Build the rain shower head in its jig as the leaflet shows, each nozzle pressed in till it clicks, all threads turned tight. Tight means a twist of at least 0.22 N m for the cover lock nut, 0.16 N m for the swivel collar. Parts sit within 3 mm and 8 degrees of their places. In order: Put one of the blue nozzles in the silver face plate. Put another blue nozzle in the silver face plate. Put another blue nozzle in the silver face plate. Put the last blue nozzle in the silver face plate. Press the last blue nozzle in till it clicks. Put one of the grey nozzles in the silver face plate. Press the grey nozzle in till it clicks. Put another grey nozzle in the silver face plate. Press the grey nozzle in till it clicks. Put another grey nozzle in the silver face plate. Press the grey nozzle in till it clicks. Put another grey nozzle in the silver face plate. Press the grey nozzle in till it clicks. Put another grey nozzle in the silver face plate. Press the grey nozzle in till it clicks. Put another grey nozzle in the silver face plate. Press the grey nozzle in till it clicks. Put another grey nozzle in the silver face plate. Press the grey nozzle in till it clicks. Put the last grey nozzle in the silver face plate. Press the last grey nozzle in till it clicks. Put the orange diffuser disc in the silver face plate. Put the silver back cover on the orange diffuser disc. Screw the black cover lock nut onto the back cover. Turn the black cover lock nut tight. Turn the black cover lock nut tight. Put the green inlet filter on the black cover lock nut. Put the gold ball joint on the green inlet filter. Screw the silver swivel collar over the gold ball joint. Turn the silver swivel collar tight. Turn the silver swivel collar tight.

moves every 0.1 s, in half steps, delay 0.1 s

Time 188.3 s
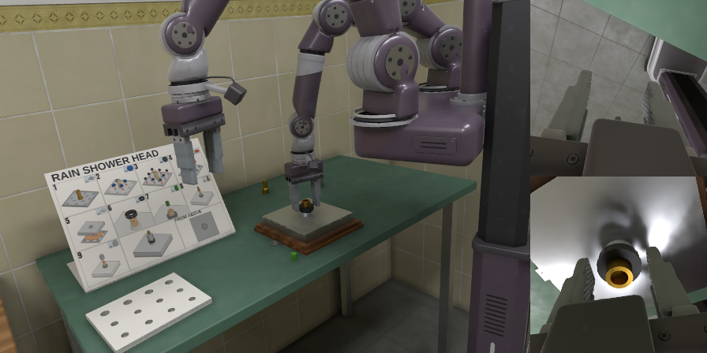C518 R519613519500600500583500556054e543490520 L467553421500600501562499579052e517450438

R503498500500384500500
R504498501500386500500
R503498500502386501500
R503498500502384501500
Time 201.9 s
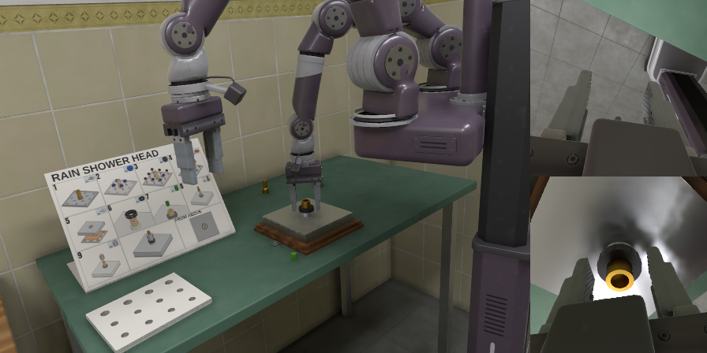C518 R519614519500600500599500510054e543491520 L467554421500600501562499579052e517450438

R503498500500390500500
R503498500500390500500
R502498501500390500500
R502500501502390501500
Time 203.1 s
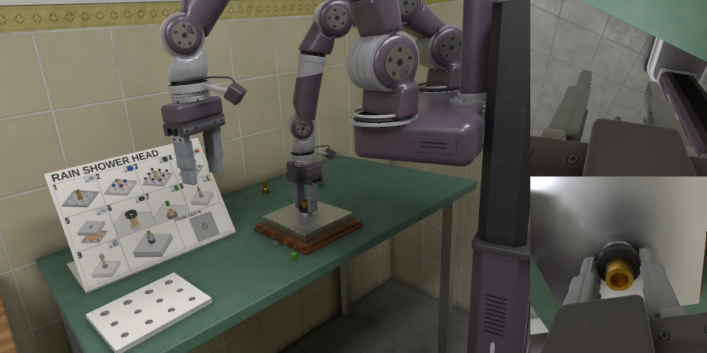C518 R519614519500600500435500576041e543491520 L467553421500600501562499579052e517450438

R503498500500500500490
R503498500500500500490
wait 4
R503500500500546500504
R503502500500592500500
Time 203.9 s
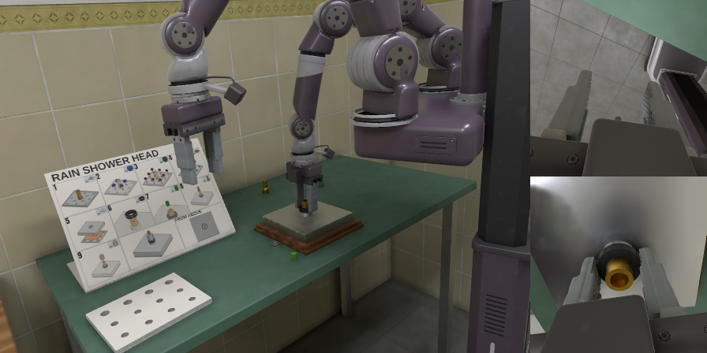C518 R519614519500600500437500578041e543491520 L467553421500600501562499579052e517450438

R503502500500614500500
R503502500498614499500
R503502500498616499500
R503502500497618500500
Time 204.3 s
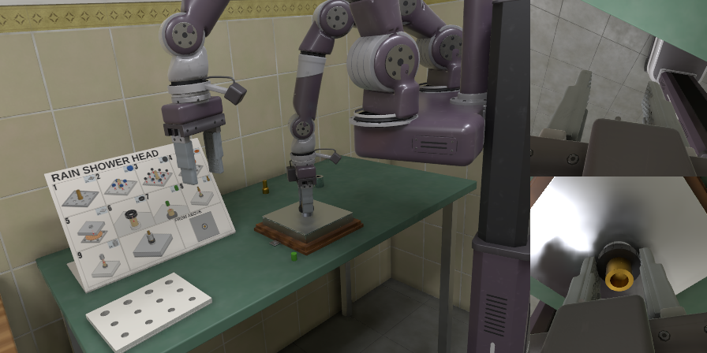C518 R519614519500600500522500598041e543491520 L467554421500600501562499579052e517450438

R503502500499618502500
R503502500497616500500
R503502500497616500500
R503502500499616502500
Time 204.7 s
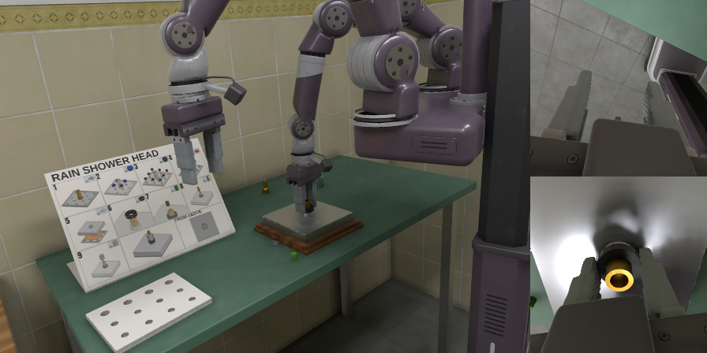C518 R519614519500600500581500558041e543491520 L467554421500600501562499579052e517450438

R503502500500616500500
R503502500499616502500
R503502500499616502500
R503502500499616502500
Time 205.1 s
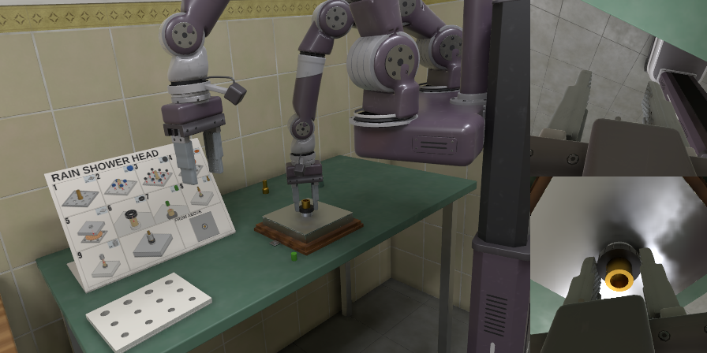C518 R519614519500600500598500480041e543491520 L467553421500600501562499579052e517450438

R503502500499616502500
R503502500497608500500
R503502500498570499500
R503502500500530500504
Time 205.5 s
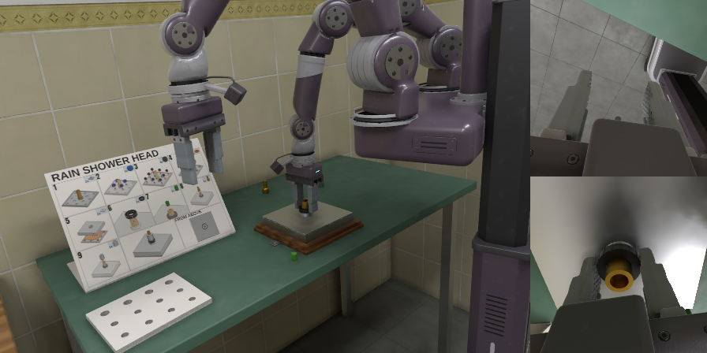C518 R519615519500600500554500416041e543491520 L467554421500600501562499579052e517450438

hold
R503500500500502500504
hold
hold
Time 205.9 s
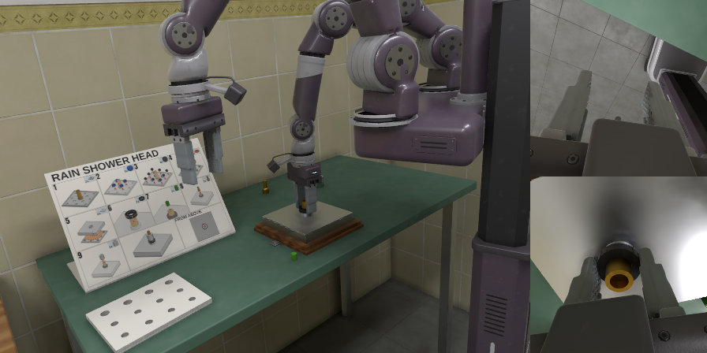C518 R519615519500600500551500414040e543491520 L467554421500600501562499579052e517450438

R503500500500518500500
R503500500500532500500
R504500501500528500500
hold
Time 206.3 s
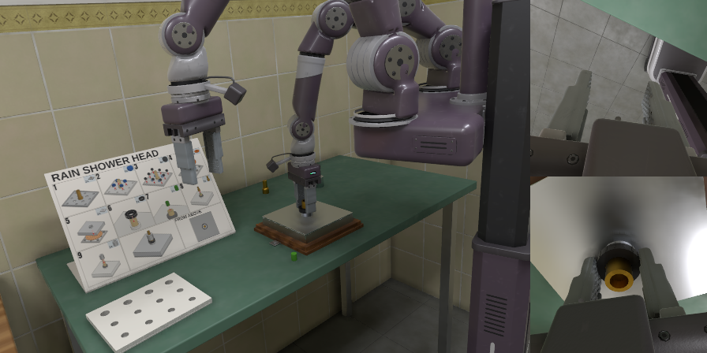C518 R519615519500600500540500408040e543491520 L467554421500600501562499579052e517450438

hold
hold
R503500500500512500490
R503500500500520500514
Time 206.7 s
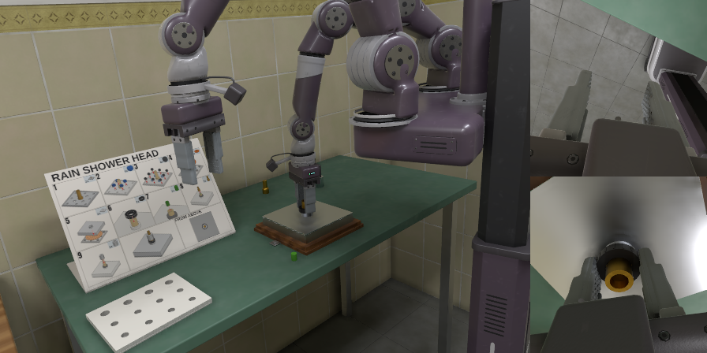C518 R519615519500600500537500407040e543491520 L467554421500600501562499579052e517450438

hold
R502500501499508502500
hold
R503498500500494500500
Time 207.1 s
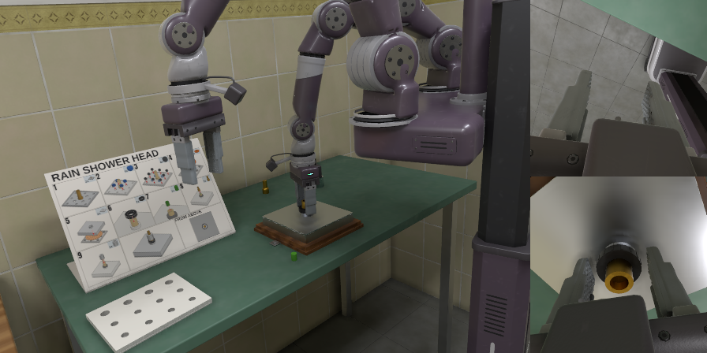C518 R519615519500600500529500404054e543492520 L467553421500600501562499579052e517450438

R503496500500452500500
R502496501500408500500
R502496501502384501500
R503498500502380501500
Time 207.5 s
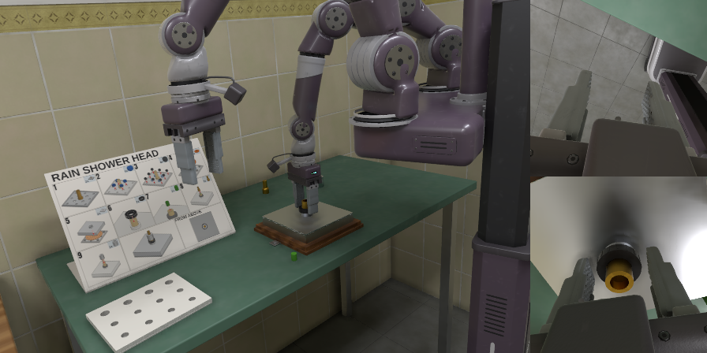C518 R519615519500600500566500425054e543491520 L467554421500600501562499579052e517450438

R503498500500380500500
R503498500500390500460
R502498501500428500460
R503500500500472500460
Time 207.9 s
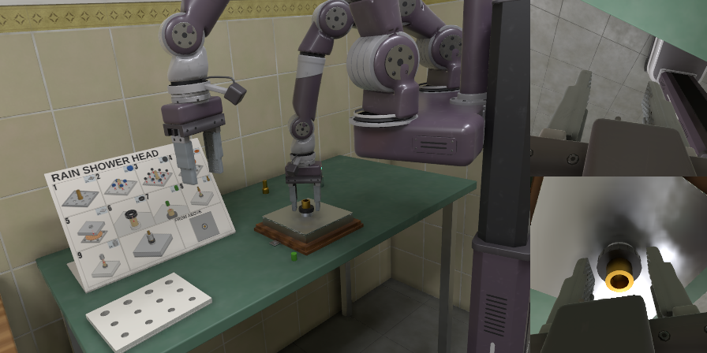C518 R519614519500600500600500495040e543491520 L467553421500600501562499579052e517450438

R502500501500494500490
R502500501500498500490
R502500501500498500490
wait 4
R502500501500538500504
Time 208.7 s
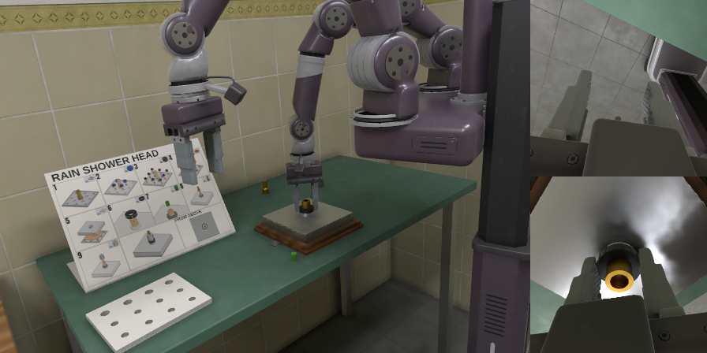C518 R519614519500600500600500501040e543491520 L467553421500600501562499579052e517450438

R502500501500576500500
R502500501500598500500
R503500500499602502504
R502500501499602502500
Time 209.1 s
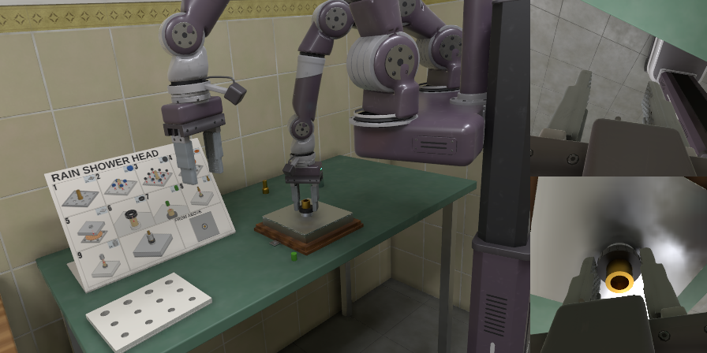C518 R519615519501600500588499452042e543491520 L467553421500600501562499579052e517450438

R502500501500594500500
R502500501500560500500
R500498500500526500504
hold
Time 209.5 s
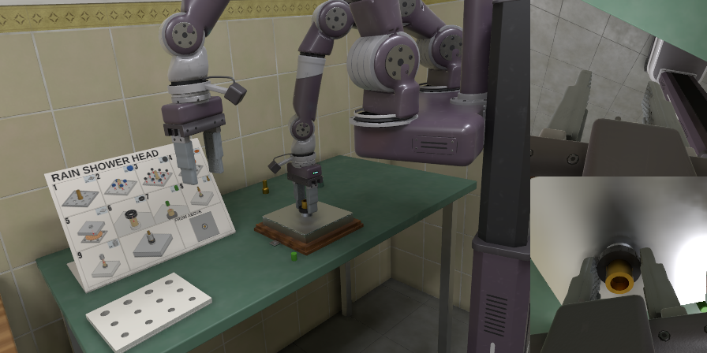C518 R519615519500600500552500415041e543492520 L467553421500600501562499579052e517450438

R502498501500502500504
R502498501500504500500
R502498501500518500500
R502498501500532500500
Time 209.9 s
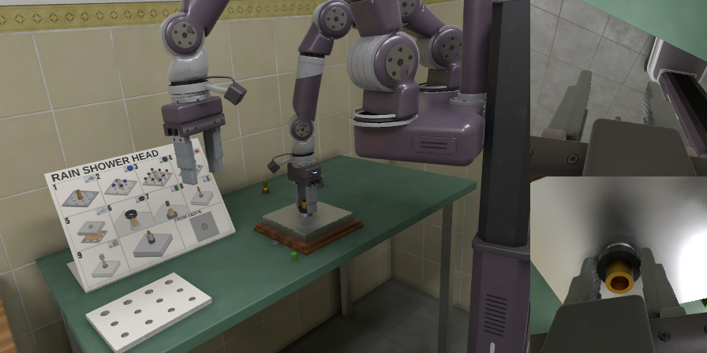C518 R519615519501600500549500413041e543492520 L467553421500600501562499579052e517450438

R502498501500528503500
hold
R502498501500502500504
hold
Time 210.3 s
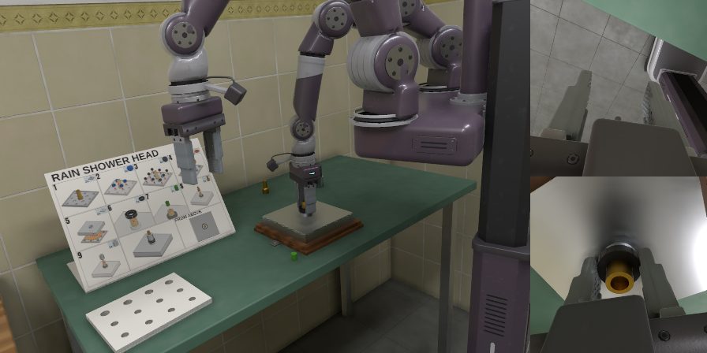C518 R519615519500600500537500407040e543491520 L467553421500600501562499579052e517450438

hold
hold
R502498501500502500514
hold
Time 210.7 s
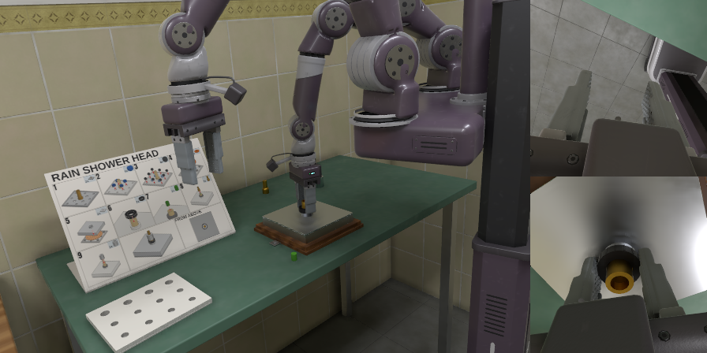C518 R519615519500600500536500407054e543491520 L467553421500600501562499579052e517450438

hold
hold
R503488500
R503470500
R503460500
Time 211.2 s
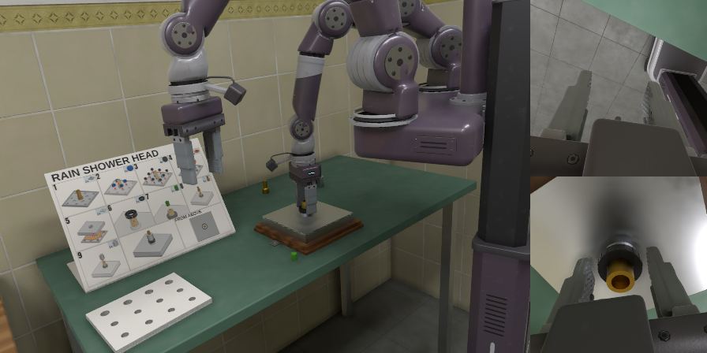C518 R519613519500600500536500407054e544489520 L467554421500600501562499579052e517450438

R503462500
R501460493500490500500
R497452476500472500500
R488460450500454500500
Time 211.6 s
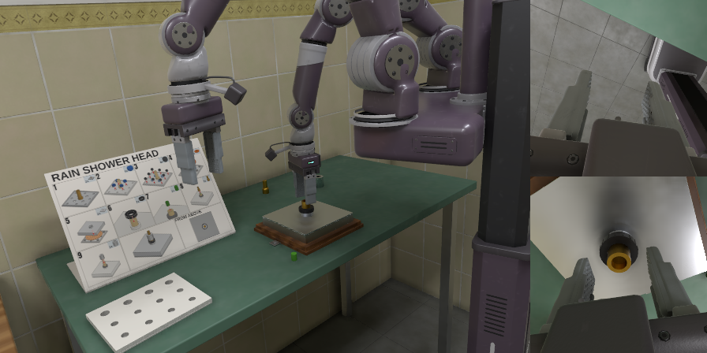C518 R519605518500600500540500408054e547482519 L467553421500600501562499579052e517450438

R479484421500442500500
R474512402500436500484
R471528397500436500500
R472538395500438500500
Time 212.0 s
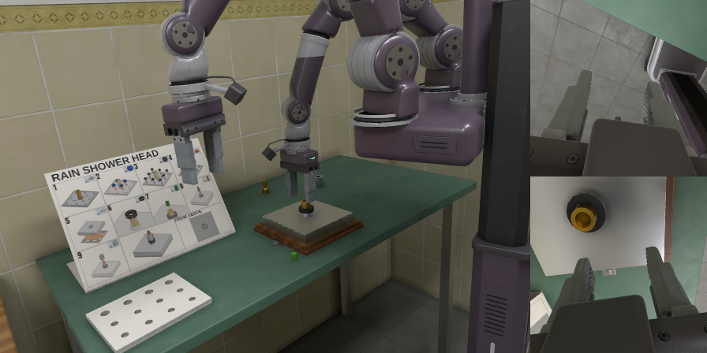C518 R514603501500600501574500433038e546486507 L467553421500600501562499579052e517450438

R472544398499438502500
R477550411497442500500
R483554429497450500500
R488556450497460503500
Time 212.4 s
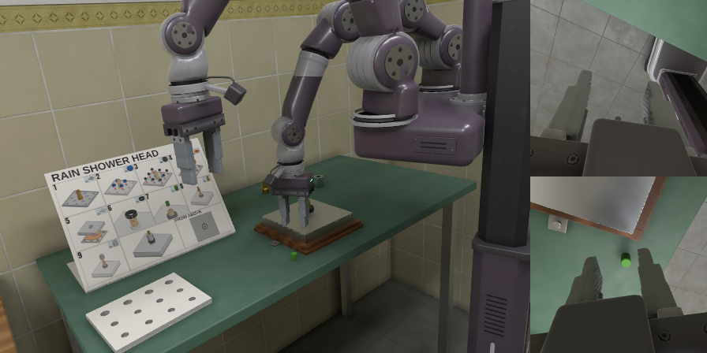C518 R508613482501600501595499469038e544499495 L467553421500600501562500579052e517450438

R492554469497470503500
R496542486499482502500
R500520494499492502500
hold
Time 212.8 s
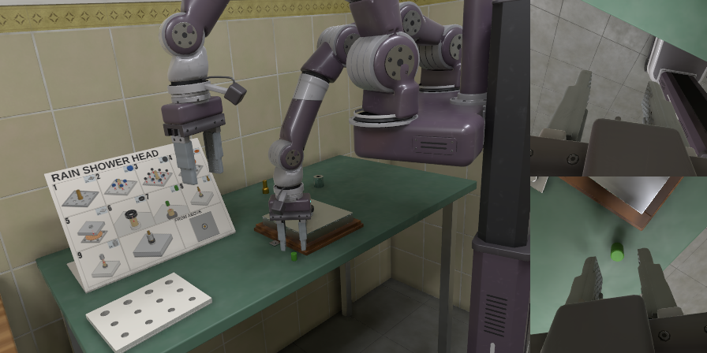C518 R506623476500600501599500488038e543508493 L467553421500600501562499579052e517450438

hold
hold
R502514507
R501528508
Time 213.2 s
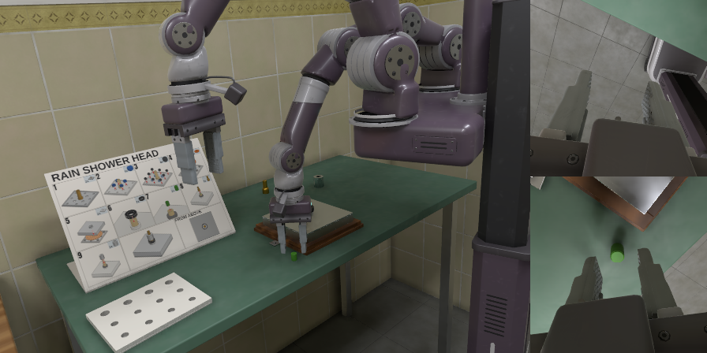C518 R506623476500600500599500488038e543509493 L467553421500600501562499579052e517450438

R502524507
hold
hold
R503498500500500500462
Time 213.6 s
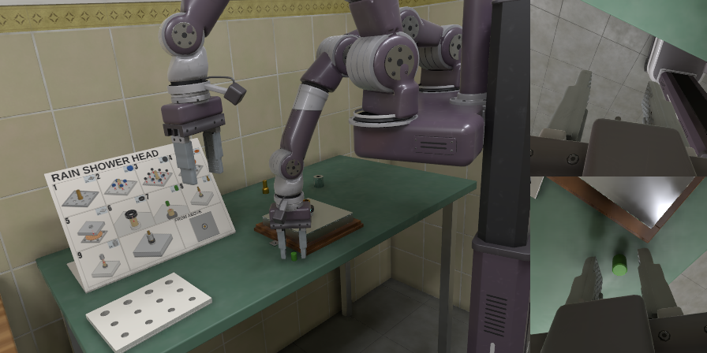C518 R506627477500600500599500488038e543512493 L467554421500600501562499579052e517450438

hold
R502498501
hold
hold
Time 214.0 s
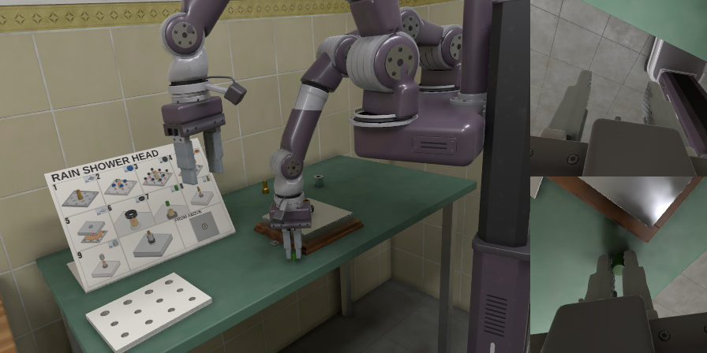C518 R506627477500600500599500488012e543512493 L467553421500600501562499579052e517450438

hold
R505464504500492500500
R507430514500484500500
R512412535500472500500
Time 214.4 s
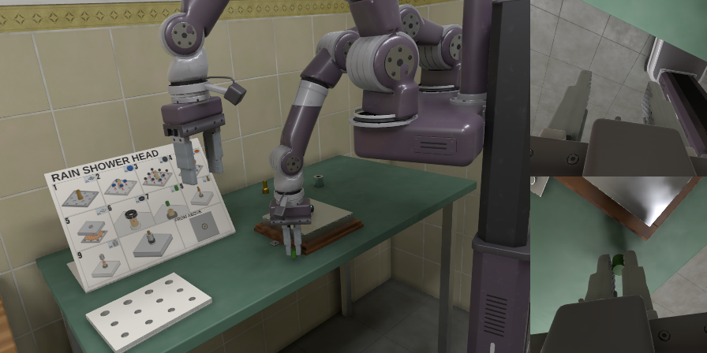C518 R506618479500600500600500495012e543505494 L467554421500600501562499579052e517450438

R519414560500462500500
R526428582500456500500
R532444597501454498500
R535458605503452500500
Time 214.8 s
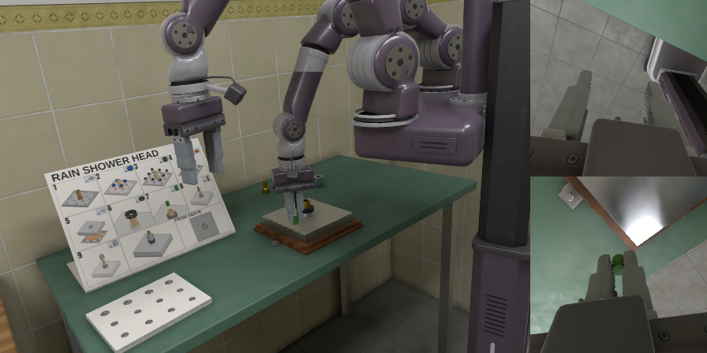C518 R511606493499600499597501522012e546488504 L467553421500600501562499579052e517450438

R534466607503452500500
R532476600503456500500
R530488590503460500500
R523506568503466500500
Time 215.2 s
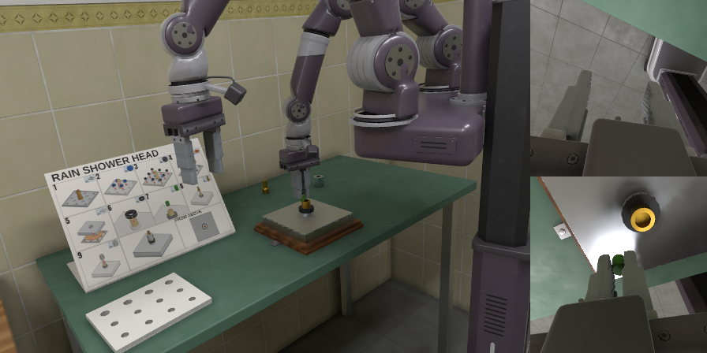C518 R517601513499600499586501552012e548480517 L467553421500600501562499579052e517450438

R514518544501474498500
R510516522501486498500
hold
hold
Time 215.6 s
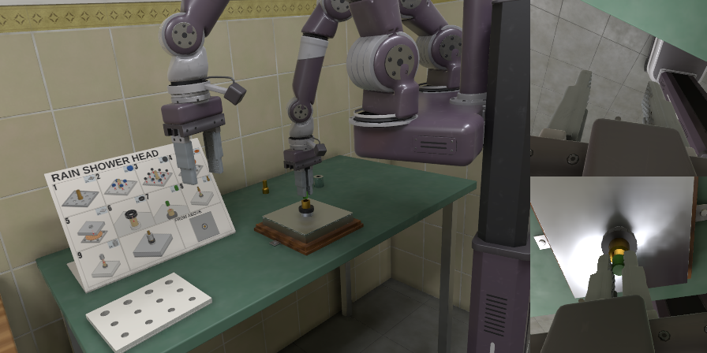C518 R519604519500600500579500562012e547482520 L467554421500600501562499579052e517450438

hold
R503500500
R504504498
R503506500
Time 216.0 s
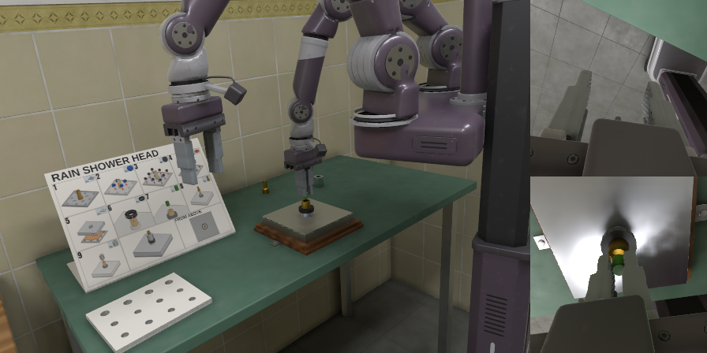C518 R519604519500600500579500561012e547482520 L467553421500600501562499579052e517450438

R502506501
R500504503
R500504503
R502504501
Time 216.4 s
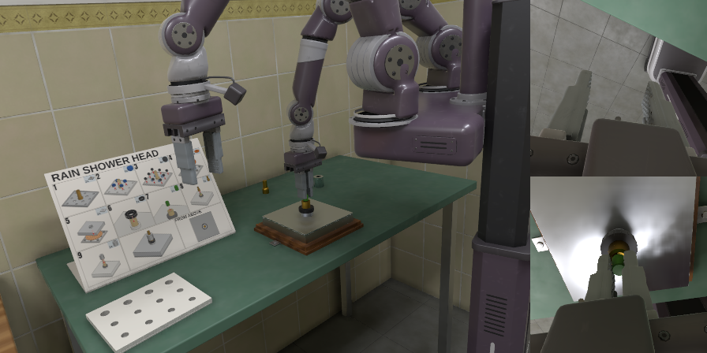C518 R519605519500600500579500561012e546483520 L467554421500600501562499579052e517450438

R503504500
hold
hold
hold
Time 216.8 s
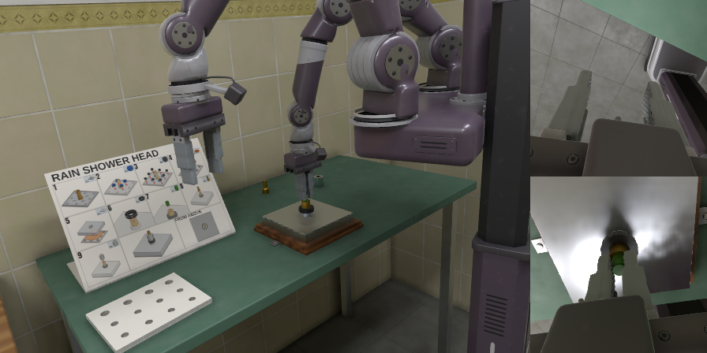C518 R519606519500600500579500561012e546484520 L467554421500600501562499579052e517450438

R504504501
R504510501
R503508500
R500502500502500501518
hold
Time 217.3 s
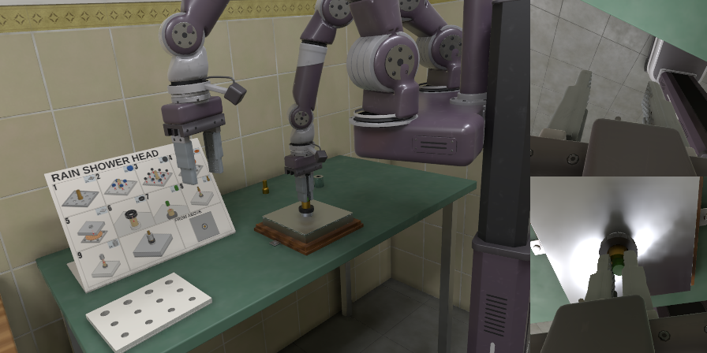C518 R519608519500600500579500561012e545485520 L467554421500600501562499579052e517450438

hold
R503498500
R503496500
R503486500
R503472503
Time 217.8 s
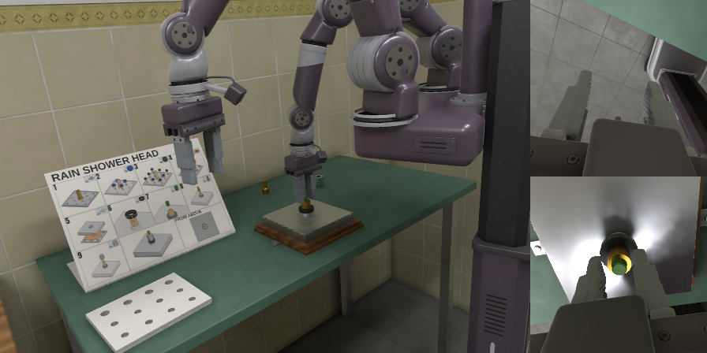C518 R519607519500600500579500561030e546485520 L467554421500600501562499579052e517450438

R502464515
R499464531
R496478553
R495494563
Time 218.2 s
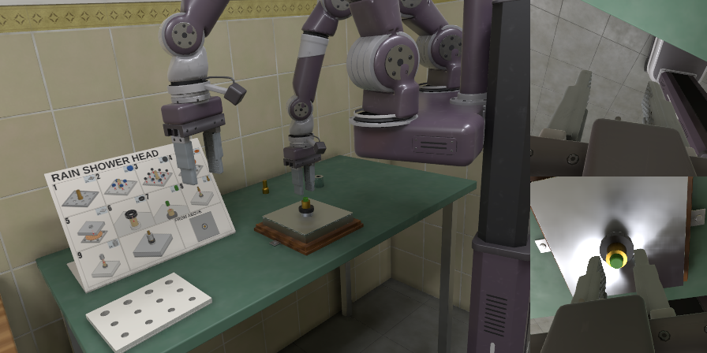C518 R518600525500600500579500561030e548479524 L467553421500600501562499579052e517450438

R496514547
R499524526
R501520508
hold
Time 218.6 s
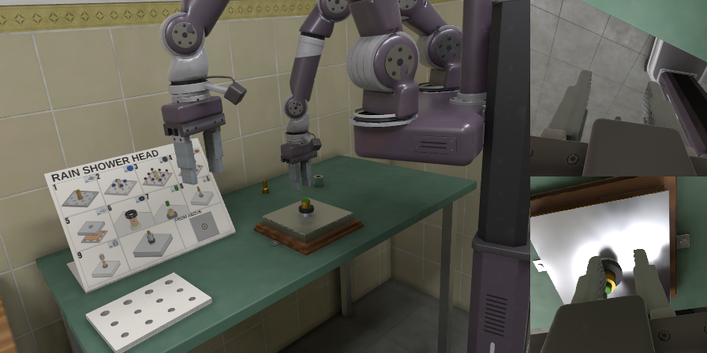C518 R517604531500600500579500561030e546483529 L467553421500600501562499579052e517450438

hold
hold
B501500500
B509496500
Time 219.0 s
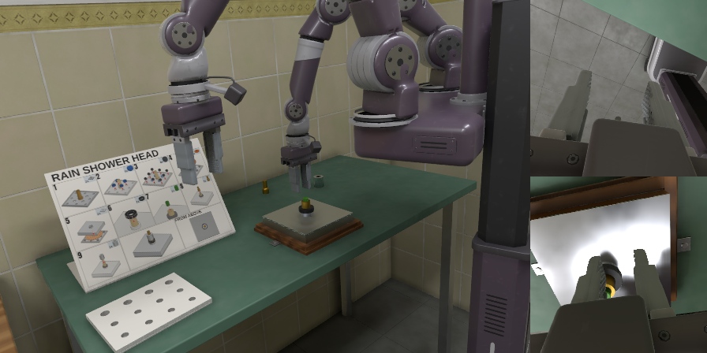C518 R517604531500600500579500561030e546483529 L467553421500600501562499579052e517450438

B522491499
B533487498
B534487498
B525490499
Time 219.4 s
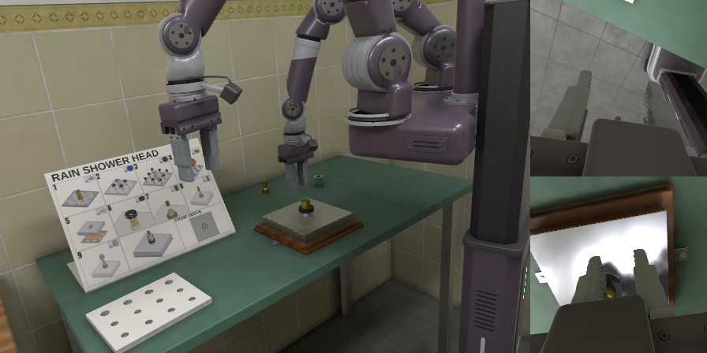C518 R513604540500600501579500561030e540483540 L463553430500600501562499579052e511450449

hold
hold
hold
hold
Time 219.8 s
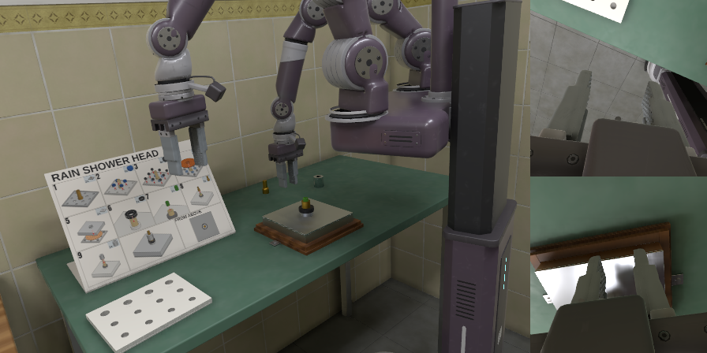C518 R510604545500600500579500561030e539482541 L460553434500600501562500579052e510450451

hold
hold
hold
hold
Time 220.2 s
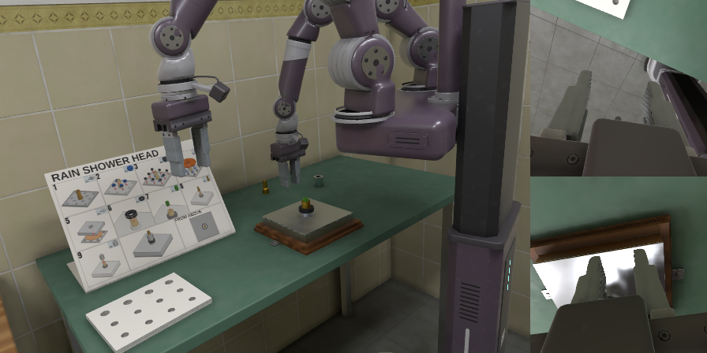C518 R510605545500600500579500561030e539483542 L459554435500600500562499579052e509450451

hold
hold
R492492527500496500512
R480488557500492500500
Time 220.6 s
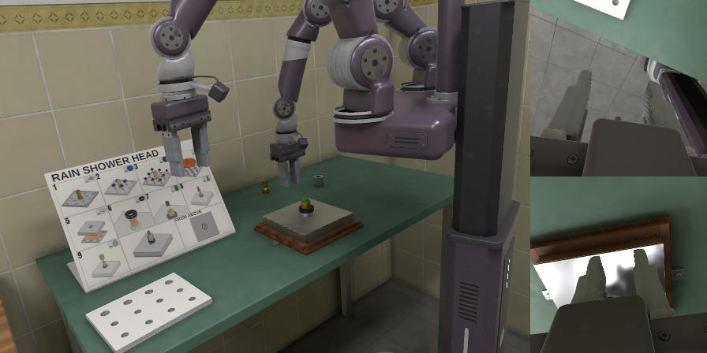C518 R510604544500600501579500561030e539483543 L460553434500600501562499579052e509450451

R470494580498490499500
R467504593500488500500
R464510599502488501500
R464510599502488501500
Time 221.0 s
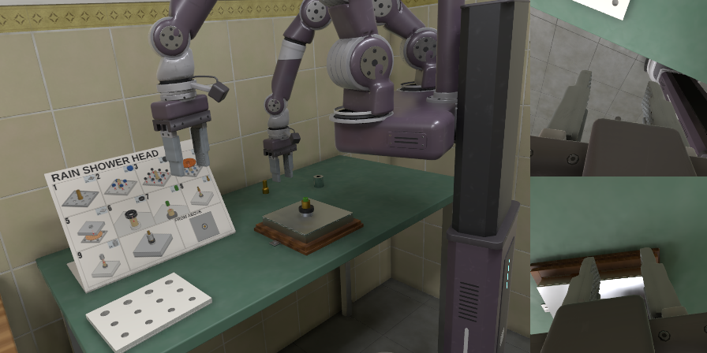C518 R503604562500600500574500567042e537487555 L459553435500600501562499579052e509450451

R463512598502488501500
R464512599502488501500
R464514599502488501500
R463516597502488501500
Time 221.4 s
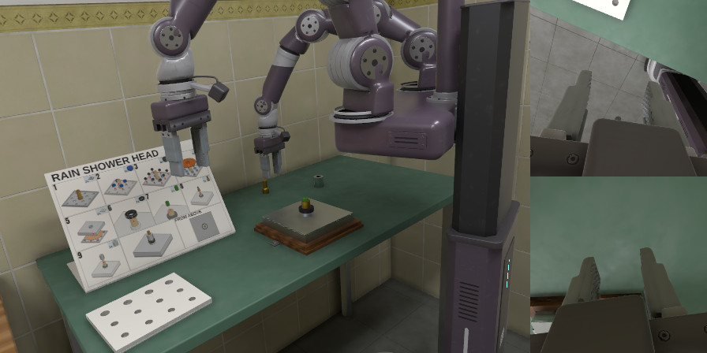C518 R496607582500600499568500573042e536497566 L459554434500600501562499579052e509450451

R466520590502488501500
R473526577502488501500
R481532555502492501500
R488534535502494501500
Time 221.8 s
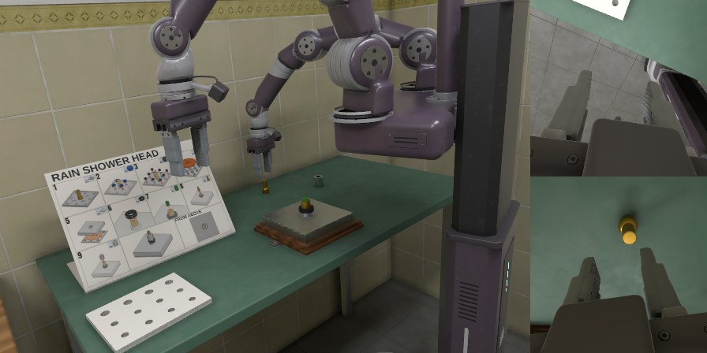C518 R489612599501600499562500579042e536511574 L459553435500600501562499579052e509450451

R495522514
hold
hold
R503498500
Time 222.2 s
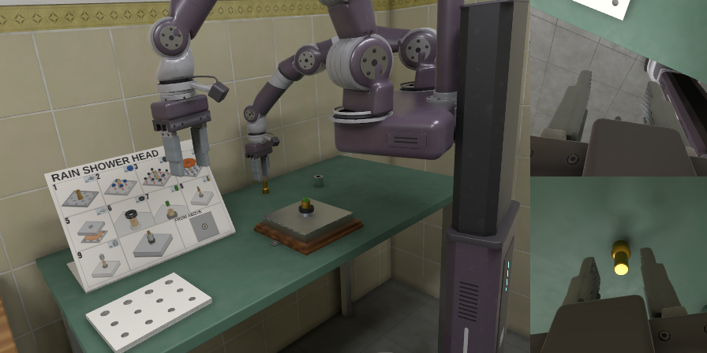C518 R488616602500600499560500580042e536516575 L459553434500600501562499579052e509450451

R504500501
R512510495502500501500
R518522489
R516530490
